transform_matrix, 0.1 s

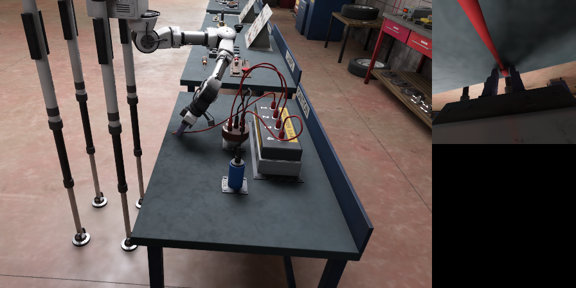R 414 -210 798, -53 6 -85, -11 -99 0, 25. Base. Camera 567 -1422 1502, 1 85 -53, 100 3 6
matrix: 0.842 -0.106 -0.529 0.414 -0.091 -0.994 0.056 -0.210 -0.532 0.001 -0.846 0.798; gripper: 0.025
base: 0.000 0.000 0.000

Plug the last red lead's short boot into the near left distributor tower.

matrix: 0.842 -0.105 -0.529 0.413 -0.090 -0.994 0.055 -0.211 -0.532 0.002 -0.847 0.797; gripper: 0.000
